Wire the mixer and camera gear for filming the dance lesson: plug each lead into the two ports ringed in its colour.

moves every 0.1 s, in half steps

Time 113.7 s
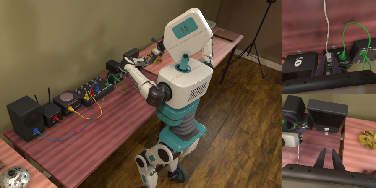C538 R547755682468592522557500582027e643679664 L495779660448577536443500418019e501698573

L491500505
L490500506
L490500506
L490498506
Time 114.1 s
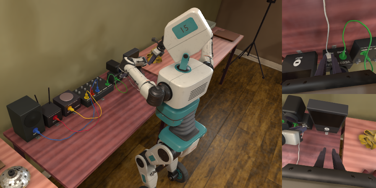C538 R547755682468592522557500582027e643679664 L494779661449578536443500418019e501698573

L485496507503500503500
L482496507
L478494508502498506500
L475494508504498507500
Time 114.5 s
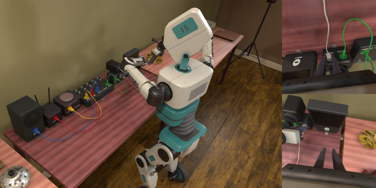C538 R548755682468592522557500582027e643679664 L493779662448578536442500418019e501699573

L474492509
L472490508504498507500
L468490509
L467490510505496509500
R498502501
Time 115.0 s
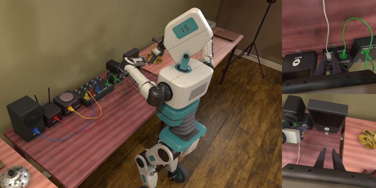C538 R548755681468592522557500582027e643679664 L492779662448578536442500419019e501699573

hold
hold
L475492508504496505500
L484494506503498503500
L491498502501500502500
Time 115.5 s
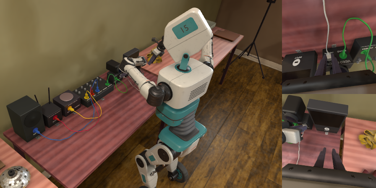C538 R547755682468592522557500582027e643679664 L492779662449578536442500419019e501699573

L500500500
L500500500501500502500
hold
L500500500
Le504492502
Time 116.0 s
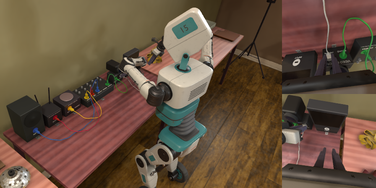C538 R547755682468592522557500582027e643679665 L492779662449578537442500419019e500699573

hold
hold
L500500500499500498516
L498500501
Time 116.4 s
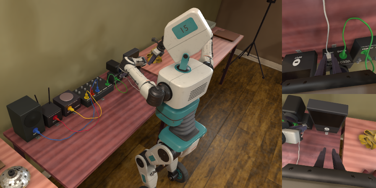C538 R547755682468592522557500582027e643680664 L492779662449578537442500419019e501698573

hold
hold
hold
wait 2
R498498501500502500500 L502498499
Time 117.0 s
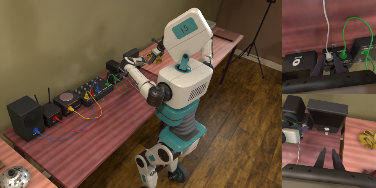C538 R547755682468592522557500582027e643680664 L492779662449578536442500419035e501698573

R491492505502508499500 L508490493
R485488507503516497503 L514476485
R494490500506524498500 L514462461
R511498485508530501505 L510452436
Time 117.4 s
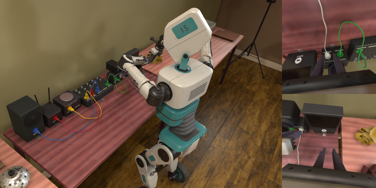C538 R546753682473592529568497573032e638677664 L495773656449578537442500419035e498694571

R528510471510532499500 L500454415497500497500
R540524463510532499500 L489464401493500492500
R544530462510534502500 L478474395492500491500e442456423
R545532464511534504500e490512506 L474476393492500491500
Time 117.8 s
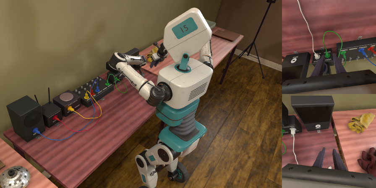C538 R553758675480589541583493556032e637675663 L493766638453581535441500419035e486683557

R544534465511532504500e481520509 L474478393492498491500
R542538466512532505503 L471482393491498489503
R542538466512532505500 L468484393491500489500
R542538466514532507500 L467484394492500491511
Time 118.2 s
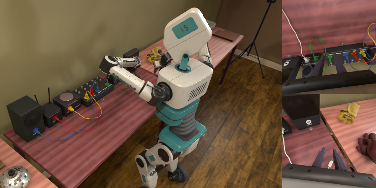C538 R564766667489583554595492531035e631678665 L486761612459586530441501419046e475678536

R540542470515532508500 L467486394492498491500
R540544470515530508500 L467488394489498491513
R539546472513530509500 L465488393490500488500e489502380
R536544474515528511500 L466488400488500486512
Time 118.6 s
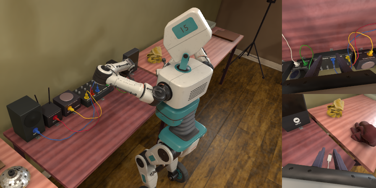C538 R573776660497576565600497508035e618685666 L479758589466591525441501419069e470678510

R527538479512522508500 L474490422488500486500
R515528487508514506500 L484494448490500488500
R509516495 L492498475
R504506499500502500500 L496500493497498497500
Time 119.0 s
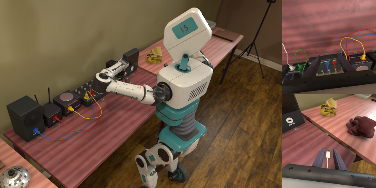C538 R576781658500572569600500499035e609693666 L476757579473594520441500419071e470680496

hold
hold
hold
R500516500
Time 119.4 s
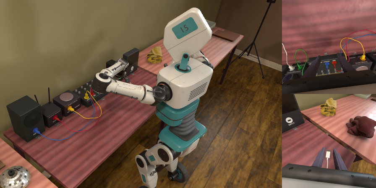C538 R576781658500572569600500499035e609693666 L476757579473594519442500419071e470680496

R500532500
R500544500
R500544500
R502534499
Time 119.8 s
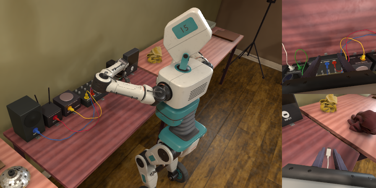C538 R576790658501572569600500499035e607699665 L476757579473594519442500419071e470680496

R500520500500500500500
R500510500
hold
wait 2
R500498500500500500466
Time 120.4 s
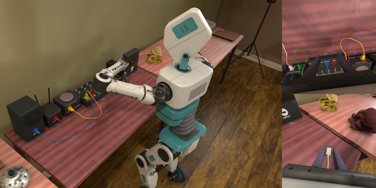C538 R576792658501572569600500499035e606701665 L476757579473594519442500419071e470680496

hold
hold
hold
hold
hold
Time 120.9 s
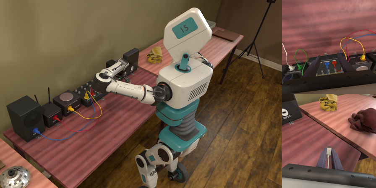C538 R576792658501572569600500499019e606701665 L476757579473594519442500419071e470680496

hold
hold
R498486501
R496468501499496498500
R482454510496486498500
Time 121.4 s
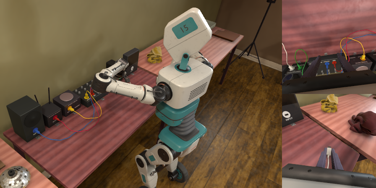C538 R575788658499573569600499502019e607698665 L476757579473594519442500419071e470680496

R466450519493478498500e541436504
R451458529493472498500e549448505
R439472534493468498500e558482508
R433484539494466500500e564510513
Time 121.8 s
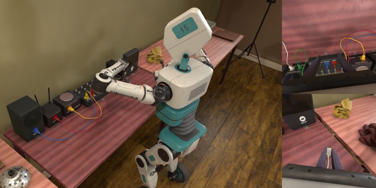C538 R564780665486577563597499523019e618689667 L476757579473594519442500419071e470680496

R430490542496466501500e553512510
R430492542496466501500
R432494540498466501500
R432498540500466503500
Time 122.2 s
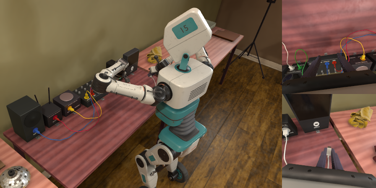C538 R548778674471578555588500547019e626689668 L476757579473594519442500419071e470680496

R432500540500466503500e520518504
R432500540503466503500e518520506
R433502539504466505500
R433504539505466506500
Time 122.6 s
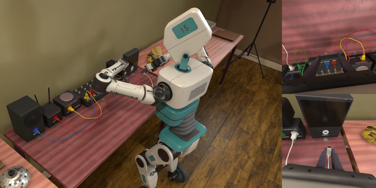C538 R533778683455576547573501568019e628692668 L476757579473594519442500419071e470680496

R433504539505466506500e497518503
R439502537505472506500e494522502
R451502532505478506500e490514501
R467502520504486505500e490508501
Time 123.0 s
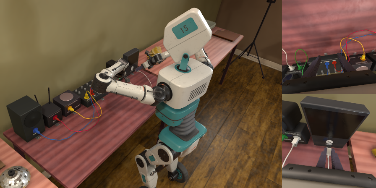C538 R521779691444572540558500581019e626695669 L476757579473594519442500419071e470681496

R481500511e489502499
R491500505e492502499
Re497502500
hold
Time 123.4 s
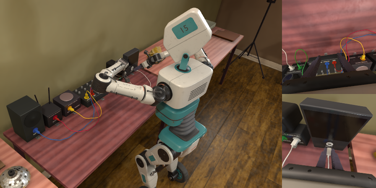C538 R520779692443572540558500582019e625696669 L476757579473594519442500419071e470680496

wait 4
R498500501
R493500504
R491500505
R490498506
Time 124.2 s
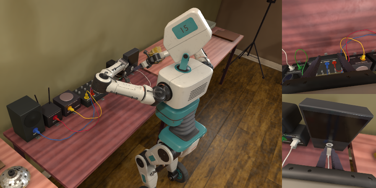C538 R519779693443572540558500582019e624696669 L476757579473594519442500419071e470681496

R490500506
R490500506
R492500507
R490498506
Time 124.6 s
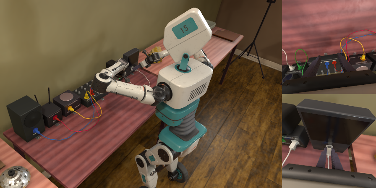C538 R517779694443572540558500582019e622696668 L476757579473594519442500419071e470681496

R488496508
R489496509503498503500
R488494510
R486492512504500505500
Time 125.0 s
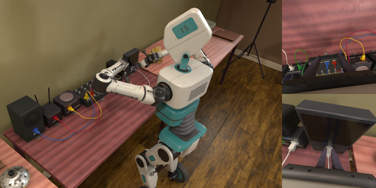C538 R515779695443572539557500582019e621696668 L476757579473594519442500419071e470681496

R486490512
R483488514505500506500
R483486514
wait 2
R488490510504500505500
R491494508503500503500
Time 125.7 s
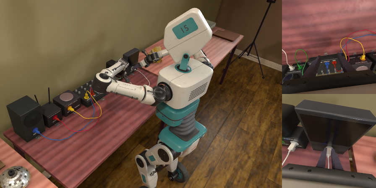C538 R515779695443572539557500582019e620696668 L476757579473594519442500419071e470681496

R495498504501500502500
R500500500500500500500
hold
R500500500
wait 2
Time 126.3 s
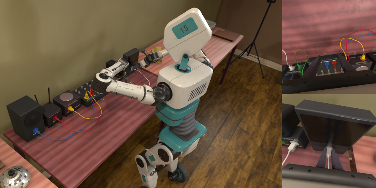C538 R515779695443572539557500582019e620696668 L476757579473594519442500419071e470681496

R500502500500500500516
R498502501
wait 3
R500500500
hold
R502498499
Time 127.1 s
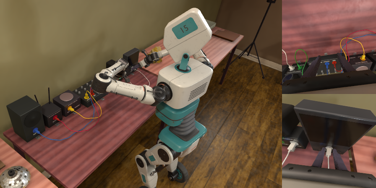C538 R515779695443572539557500582035e620696668 L476757579473594519442500419071e470681496

R507490496
R518478490
R534462476
R551448464
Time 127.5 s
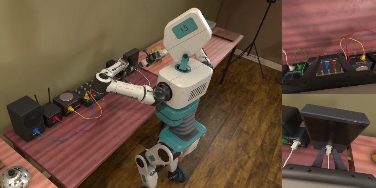C538 R519775692443572540557500582035e625693668 L476757579473594519442500419071e470681496

R561442458
R567444452499500498513
R570450450e579478490
R570456450500500500536e575480486
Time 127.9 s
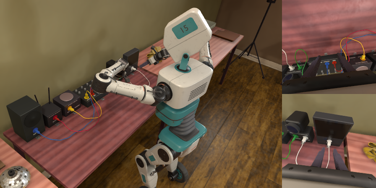C538 R533762682443572539557500582047e642688667 L476757579473594519442500419071e470680496

R560466459e562492486
R543478471499500498500e547506491
R521488484e526510496
R506498495e510504499
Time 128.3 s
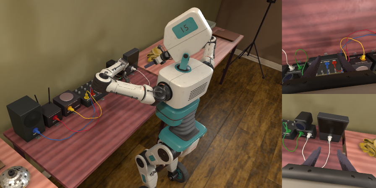C538 R543757676443572539557500582071e652688665 L476757579473594519442500419071e470680496

R502502499e499496498
Re500498500
hold
hold
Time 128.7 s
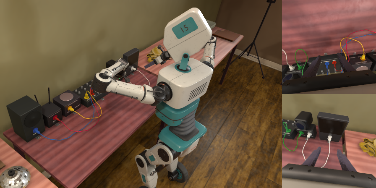C538 R543757675443573539557500582071e652688665 L476757579473594519442500419071e470680496

hold
hold
hold
hold
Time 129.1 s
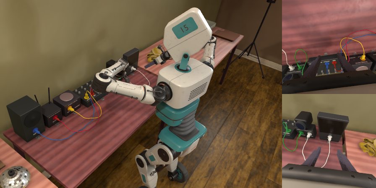C538 R543757676443573539557500582071e652688665 L476757579473594519442500419071e470680496

hold
hold
hold
hold
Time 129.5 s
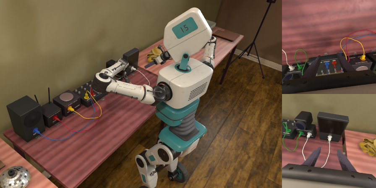C538 R543757675443573539557500582071e652688665 L476757579473594519442500419071e470680496

done
